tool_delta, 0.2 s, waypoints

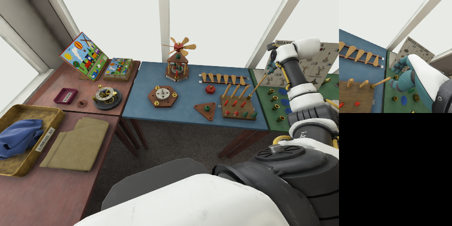R 549 467 589, 4 100 7, 44 -8 89, 23, tips 15 28 124, 24 66 125, 6 66 125, -10 40 66, -21 39 60. Base. Camera 732, 0 83 55, 100 0 0

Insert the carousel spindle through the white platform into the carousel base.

R499498513500500500501t500500500i500501500m500500500r499500500l501500500 B500500500
